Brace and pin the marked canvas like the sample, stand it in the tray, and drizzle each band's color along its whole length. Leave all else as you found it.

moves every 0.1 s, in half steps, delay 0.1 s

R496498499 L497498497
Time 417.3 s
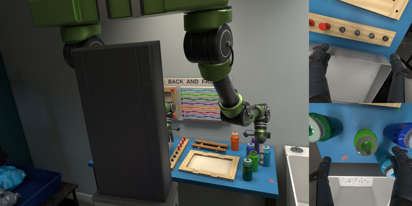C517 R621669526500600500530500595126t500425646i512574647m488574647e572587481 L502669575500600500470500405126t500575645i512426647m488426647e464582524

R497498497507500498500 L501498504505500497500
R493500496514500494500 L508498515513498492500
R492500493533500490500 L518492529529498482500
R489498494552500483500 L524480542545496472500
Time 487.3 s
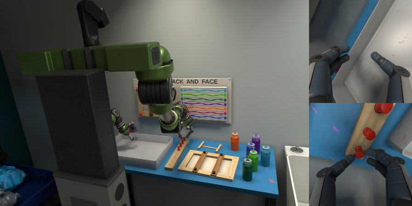C517 R534683629484598515402486488024t500479646i512520647m488520646e507615534 L448674640553564555512558420046t500532645i512469647m488469647e397640540

Rt500505500i500495500m500496500
Rt500505500i500495500m500495500
Rt500505500i500495500
Rt500505500i500495500m500495500
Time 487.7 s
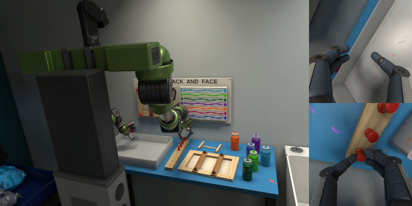C517 R534684629484598515402486488012t500485646i512514647m488515646e507615534 L448674640553564555512558420046t500532645i512469647m488469647e397640540

Rt500505500i500495500m500495500
Rt500501500i500499500m500495500
Rm500495500
Rm500495500
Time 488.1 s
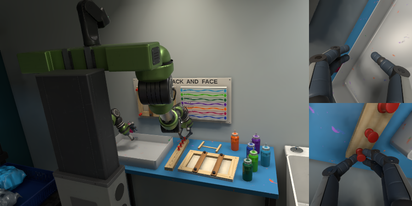C517 R534684629484598515402486488007t500487646i512513647m488509647e507615534 L448674640553564555512558420046t500532645i512469647m488469647e397640540

Rm500495500
Rt500503499i500497499m500499500
Rt500506498i500495498m500499499
hold
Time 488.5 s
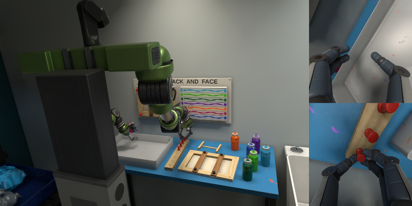C517 R534684629484598515402486488004t500488646i512513647m488506646e507615534 L448674640553564555512558420046t500532645i512469647m488469647e397640540

Ri500494498m500499499
hold
R499496496
R499488496
R501474498
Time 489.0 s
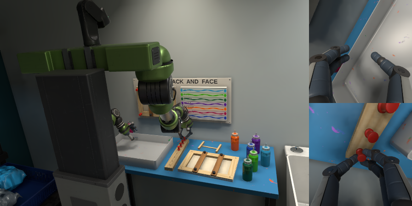C517 R534684628484598515402486488003t500489645i512513647m488505646e507615534 L448674640553564555512558420046t500532645i512469647m488469647e397640540

R501452498
R503436490500502500500
R517442453500512500500
R533460410500522500500
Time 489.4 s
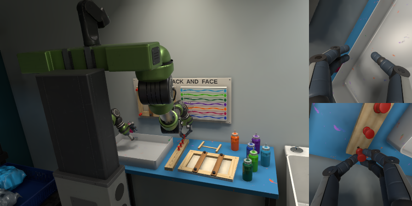C517 R534676628484598515402486489003t500489645i512513647m488505646e507617532 L448674640553564555512558420046t500532645i512469647m488469647e397640540

R549482373499532502500
R556494354499538502500
R560500347499540502500
R558502346499540502500
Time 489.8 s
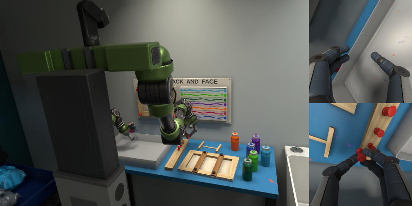C517 R542673608487597518401485507003t500489645i512513647m488505646e507630515 L448674640553564555512558420046t500532645i512469647m488469647e397640540

R557502348499540502500
R557502348499540502500
R558502346499540502500
R558502346497540501500
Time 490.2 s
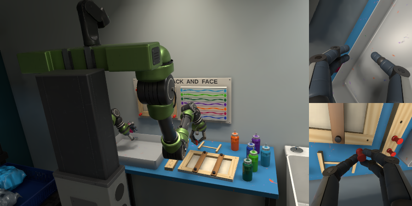C517 R552673583490597521406484529003t500489645i512513647m488505646e506638498 L448674640553564555512558420046t500532645i512469647m488469647e397640540

R557502348497540501500
R559502349497540501500
R559502349499540502500
R557502348499538502500
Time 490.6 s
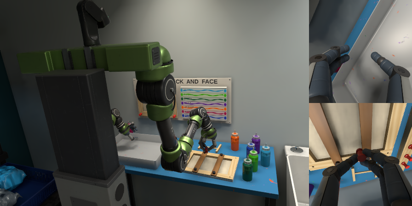C517 R562673558494597523415483550003t500489645i512513647m488505646e504642484 L448674640553564555512558420046t500532645i512469647m488469647e397640540

R557502350499538502500
R555502350497538501500
R556502354497538501500
R552502364497536501500
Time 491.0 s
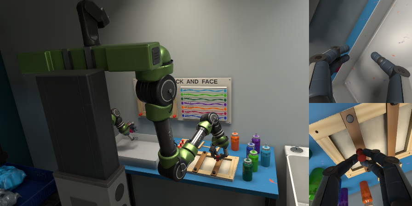C517 R572674533498597524429482568003t500489645i512513647m488505646e500644474 L448674640553564555512558420046t500532645i512469647m488469647e397640540

R540512397500528500500
R523522434500518500500
R510520468
R504510489498504499500
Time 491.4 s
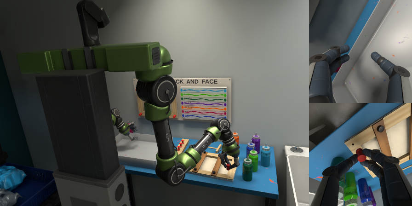C517 R578676516501597524440481578003t500489645i512513647m488505646e498644471 L448674640553564555512559420046t500532645i512469647m488469647e397640540

hold
hold
hold
R501512498
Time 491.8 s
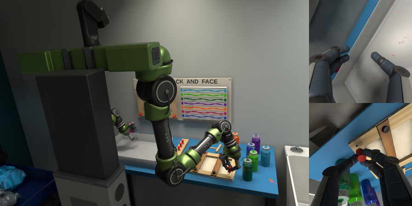C517 R578677516501597523441482579003t500489645i512513647m488505646e498644471 L448674640553564555512558420046t500532645i512469647m488469647e397640540

R503522497
R503530497
R503528497
R501524498
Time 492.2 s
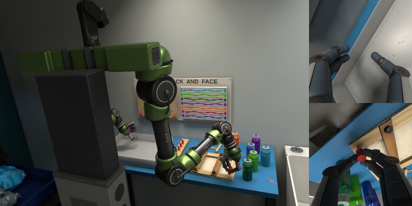C517 R579681516501597523441482579003t500489645i512513647m488505646e498644471 L448674640553564555512558420046t500532645i512469647m488469647e397640540

R499518497
R499512497
hold
hold
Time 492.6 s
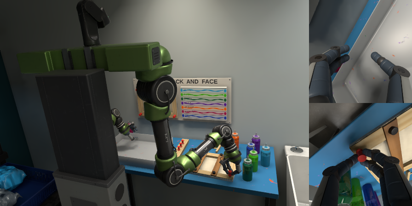C517 R579683515501597523441482579002t500490645i512513647m488505646e497644470 L448674640553564555512558420046t500532645i512469647m488469647e397640540

R498502499
hold
hold
R499504497504500501500t500508497i500489496m500496498
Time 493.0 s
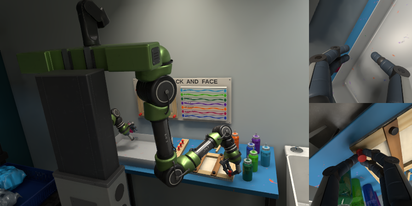C517 R579684516501597523441482579002t500490645i512513647m488505646e497644470 L448674640553564555512558420046t500532645i512469647m488469647e397640540

R499508496506500502500t500515493i500483493m500490495
R498516493510500503500t500520489i500478490m500486493
R498524493510500501500t500519490
R498530493508500501500t500517491i500477489
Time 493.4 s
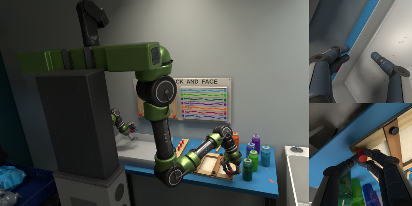C517 R579685515500596527441479578000t500492644i512513647m488499643e496644470 L448674640553564555512558420046t500532645i512469647m488469647e397640540

R499530496506500502500
R499524497504500501500t500516492i500476489
hold
hold
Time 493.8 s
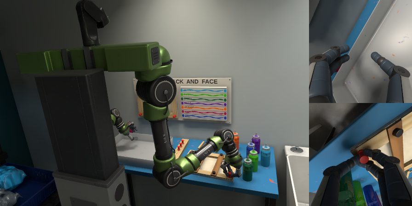C517 R579687515500595530441476577000t500494643i512514647m488499643e495644469 L447674640553564555512558420046t500532645i512469647m488469647e397640540

R497514497
Rt500514493i500475488
hold
R497508497
R499500497
R501496498t500507497i500487495m500496498
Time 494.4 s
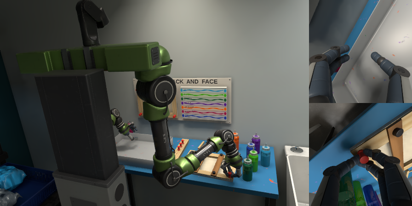C517 R579687515500595531441475577000t500494643i512514647m488499643e495644469 L447674640553564555512558420046t500532645i512469647m488469647e397640540

R501496498t500501500i500499500m500499500
R501496498t500499500i500501500m500502500
R500496500t500498500i500503500m500503500
R500488500t500497500i500503500m500504500
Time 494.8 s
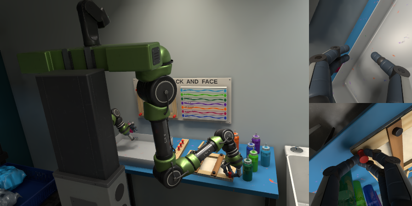C517 R580687515500595530441476577000t500492643i512516648m488500643e495644469 L448674640553564555512558420046t500532645i512469647m488469647e397640540

R500476500t500491500i500507499m500513501
R495462503496494499500t500482501i500515499m500524503
R486456510486486498500t500478502i500516499m500527503
R473460519474476496500i500511500m500522503
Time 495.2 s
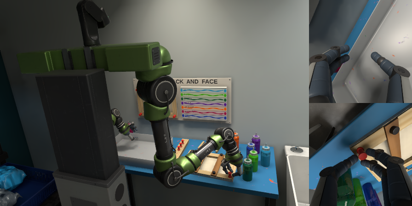C517 R579683515500596529440477577023t500480644i512525647m488515645e496644470 L448674640553564555512558420046t500532645i512469647m488469647e397640540

R465474524464468495500t500490501i500505500m500513501
R460488527461466496500
R462498526464466495500
R469508517473474498500t500499500
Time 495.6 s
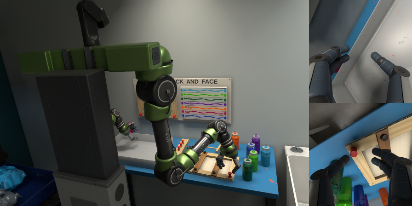C517 R574679519499600510427493568049t500467645i512533647m488532646e497644472 L448674640553564555512558420046t500532645i512469647m488469647e397640540

R479520508484484497500
R487528500494494500500
R492532499
R492534498
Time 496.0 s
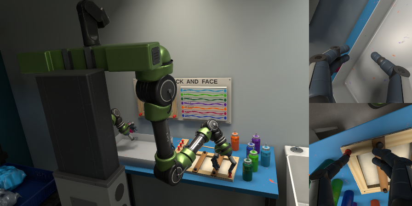C517 R571680520501600500421501561050t500466645i512533647m488533646e497644472 L447674640553564555512559420046t500532645i512469647m488469647e397640540

hold
hold
Rt500501502
hold
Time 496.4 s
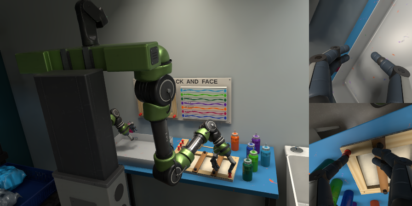C517 R570681521504600498421504561051t500465644i512533647m488533646e496644471 L447674640553564555512558420046t500532645i512469647m488469647e397640540

Rt500502503
R496526494
R497512495
R496494501t500504501i500496500m500496500
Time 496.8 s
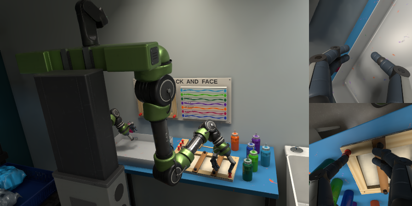C517 R570681521504600498421504561051t500464646i512533647m488533646e496644472 L447674640553564555512558420046t500532645i512469647m488469647e397640540

R488480525505496510500t500512500i500488500m500488500
R475468557508492509500t500513499
R459466596511486506500t500503499i500499500m500499500
R445474625511482506500t500508498i500494499m500495499
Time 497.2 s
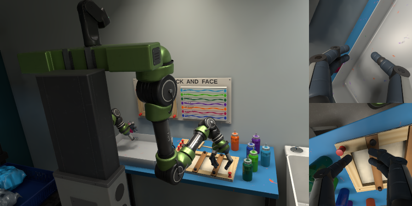C517 R567677529500600501418499558031t500475645i512523647m488523646e499644475 L448674640553564555512559420046t500532645i512469647m488469647e397640540

R437484642511478504500t500504500i500497500m500498500
R436490647510478503500t500509498i500492498m500493499
R438490648511478504500t500514495i500487496m500488497
R438490648511478504500t500502500i500498500m500499500
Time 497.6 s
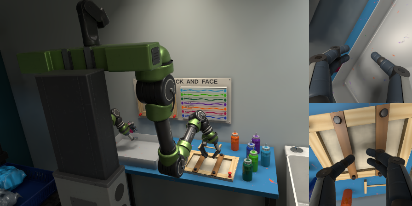C517 R557675553498600506412495547018t500483643i512517645m488518645e502642485 L448674640553564555512558420046t500532645i512469647m488469647e397640540

R436490647511478504500t500496502i500503501m500502501
R436490647511478504500
R436490647511478504500m500503501
R436490647511478504500
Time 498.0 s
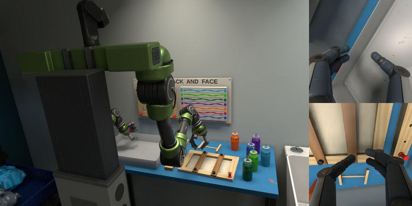C517 R546673578495599511407491535023t500479645i512519646m488520646e504638499 L448674640553564555512559420046t500532645i512469647m488469647e397640540

R436490647511478504500
R436490645511478504500
R439490642510478503500
R442492633510480503500
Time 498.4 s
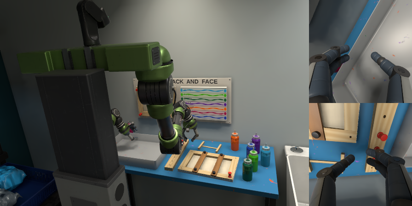C517 R535672604491598516403488522024t500479645i512520646m488520646e504630516 L448674640553564555512558420046t500532645i512469647m488469647e397640540

R457504602508484502500
R471516562
R487518527504496501500
hold
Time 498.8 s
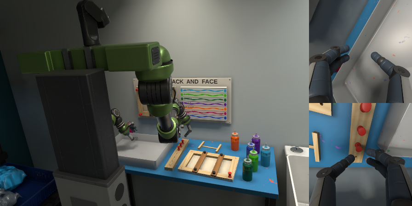C517 R529674618489598517402486515024t500479645i512520646m488520646e503624525 L447674640553564555512558420046t500532645i512469647m488469647e397640540

hold
hold
hold
hold
R501510498
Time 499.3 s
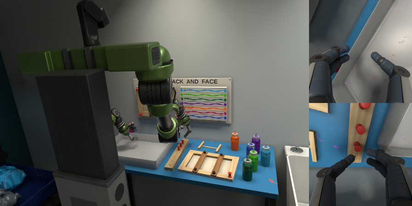C517 R529674618489598518402486515024t500479645i512520646m488520646e503624525 L447674640553564555512558420046t500532645i512469647m488469647e397640540

R501522496
R501534496
R503540497
R503540497
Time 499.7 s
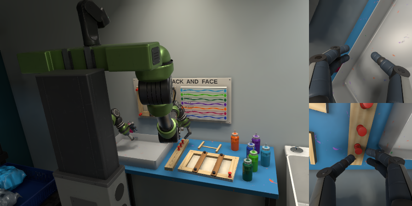C517 R529679618489598518402486515024t500479645i512520646m488520646e503624525 L448674640553564555512558420046t500532645i512469647m488469647e397640540

R503536499t500504500i500497500m500496500
R501524498t500505500i500496500
Rm500495500
Rt500505500i500496500m500495500
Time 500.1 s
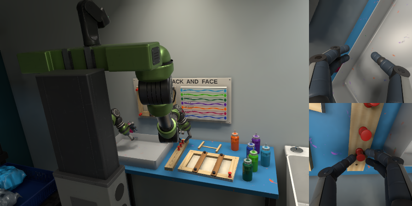C517 R530684618489598518402486515017t500483645i512517646m488517646e503624525 L448674640553564555512558420046t500532645i512469647m488469647e397640540

Rt500505500i500496500m500495500
Rt500505500i500496500m500495500
Rt500505500i500496500m500495500
Rt500505500i500496500m500495500
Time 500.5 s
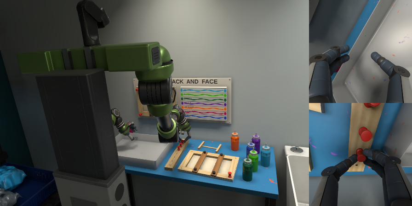C517 R529684618489598518402486515008t500488646i512513646m488511647e503624525 L448674640553564555512558420046t500532645i512469647m488469647e397640540

Rt500499500i500501500m500495500
Rt500499500m500495500
Rt500503499i500498500m500499500
Rt500507498i500495499m500499499
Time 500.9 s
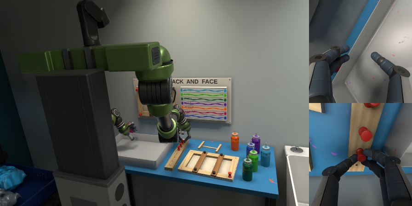C517 R530684618489598518402486515005t500488646i512514647m488506647e503624525 L448674640553564555512558420046t500532645i512469647m488469647e397640540

Rm500499499
Ri500495498
R501496498i500494498
R501488498
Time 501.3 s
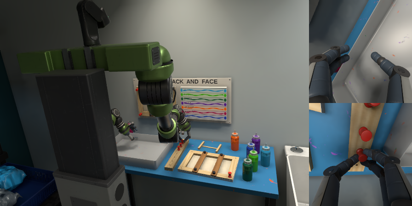C517 R530684618489598518402486515002t500490645i512514647m488506646e503624525 L448674640553564555512558420046t500532645i512469647m488469647e397640540

R501474498
R499452497
R505438491
R535444469500510500500
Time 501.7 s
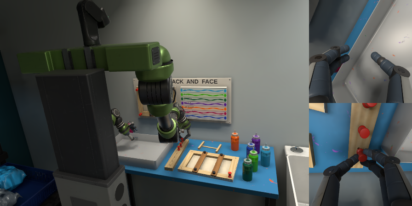C517 R530678618489598518402486515002t500491645i512514647m488506646e503624525 L448674640553564555512558420046t500532645i512469647m488469647e397640540

R570462439499522502500
R602482413501532503500
R616492401501536503500
R622500396501538503500
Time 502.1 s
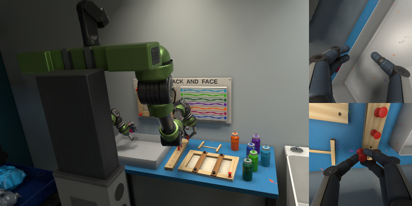C517 R544673606491597521405485529002t500491645i512514647m488506646e507628518 L447674640553564555512558420046t500532645i512469647m488469647e397640540

R622502396499538502500
R619502398499538502500
R619500398499538502500
R619500398499538502500
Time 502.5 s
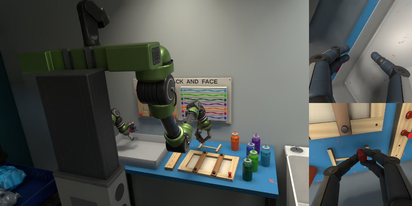C517 R564673590494597523414483549002t500491645i512514647m488506646e514631509 L448674640553564555512558420046t500532645i512469647m488469647e397640540

R622500396499538502500
R622500396500538500500
R621502398500538500500
R616502401500536500500
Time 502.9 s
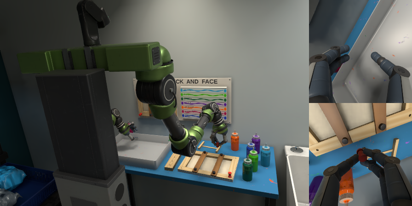C517 R585674572498597524428482567002t500491645i512514647m488506646e521632504 L448674640553564555512558420046t500532645i512469647m488469647e397640540

R608502407499534502500
R582510430499526502500
R550520455498516499500
R521520480498508499500
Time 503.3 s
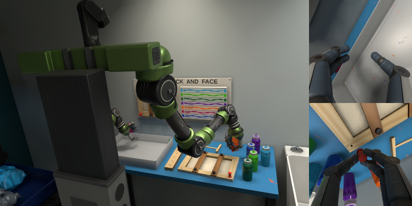C517 R600676560500597524440481578002t500491645i512514647m488506646e528631501 L448674640553564555512559420046t500532645i512469647m488469647e397640540

hold
hold
hold
hold
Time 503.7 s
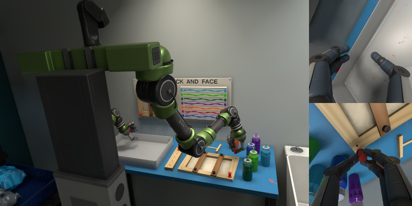C517 R601677559501597523441482579002t500491645i512514647m488506646e528631501 L448674640553564555512559420046t500532645i512469647m488469647e397640540

R499498497
R499500497
R499510496502500501500t500503499i500493497
R499522496
R499528496504500499500
R501526496
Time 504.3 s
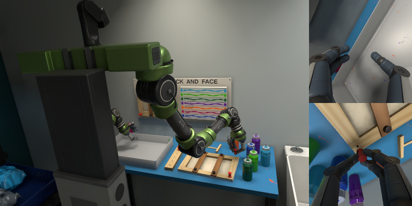C517 R602680558501597524441481578002t500490646i512513647m488506646e528631500 L448674640553564555512558420046t500532645i512469647m488469647e397640540

R501522498
R501516498500500500500
R498510499
hold
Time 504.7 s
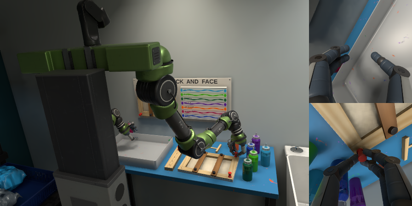C517 R602683558501597525441481578002t500490646i512513646m488506646e527631500 L448674640553564555512559420046t500532645i512469647m488469647e397640540

hold
hold
R497506495504500501500t500508497i500490497m500496498
R498508493506500502500t500516492i500484493m500490495
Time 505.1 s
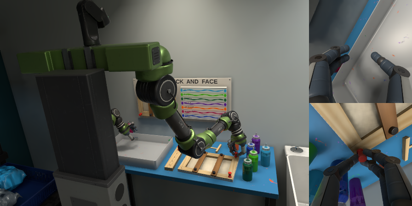C517 R602683558501597525441481578002t500490645i512513646m488506646e527631499 L448674640553564555512559420046t500532645i512469647m488469647e397640540

R496518492510500503500t500521489i500479491m500486493
R496524492510500503500
R496530492508500502500t500517491i500477490
R496530492506500502500
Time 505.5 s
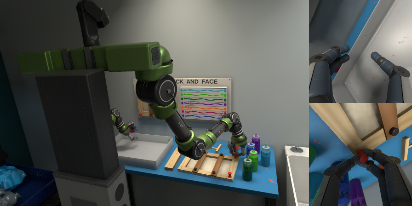C517 R602685558500596530441476577000t500494644i512514647m488500643e527632497 L447674640553564555512559420046t500532645i512469647m488469647e397640540

R497528495504500501500
Rt500518490i500479492
hold
R496520501
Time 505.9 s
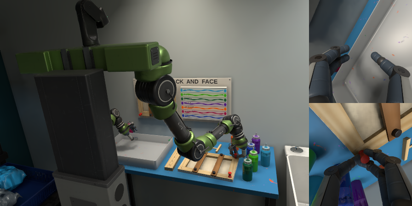C517 R602686557500595532441474576000t500495642i512515647m488500643e526633496 L447674640553564555512559420046t500532645i512469647m488469647e397640540

hold
hold
R497512501
R498506499
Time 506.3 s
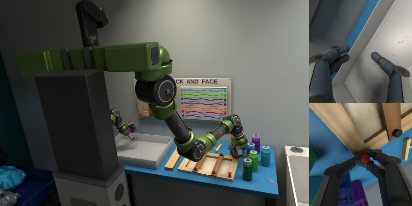C517 R602686557500595532441474577000t500496642i512516647m488500643e526633496 L447674640553564555512559420046t500532645i512469647m488469647e397640540

R498500499
R499496497t500513494i500483494m500494497
R501496498t500504498i500494498m500498499
R501496498t500499500i500501500m500501500
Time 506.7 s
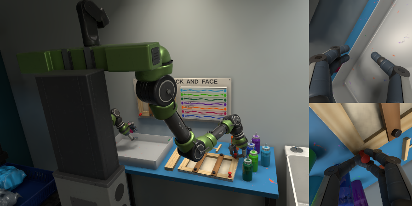C517 R602686557499595532441474577000t500495642i512516647m488500643e526633496 L448674640553564555512558420046t500532645i512469647m488469647e397640540

R500496500t500498500i500502500m500502500
R500494500t500497500i500503500m500503500
R500484500t500497499i500503499m500504500
R499470502498500499500t500486501i500511499m500518502
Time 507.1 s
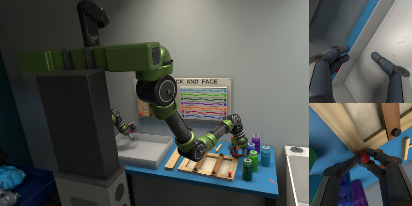C517 R602685557499595532441474577001t500492643i512519648m488502643e527633496 L448674640553564555512559420046t500532645i512469647m488469647e397640540

R491456510488500498500t500477502i500518499m500527503
R480450523475498498500t500478503i500514500m500526503
R467462536463496498500t500485502i500506500
R462480545454496500500m500509501
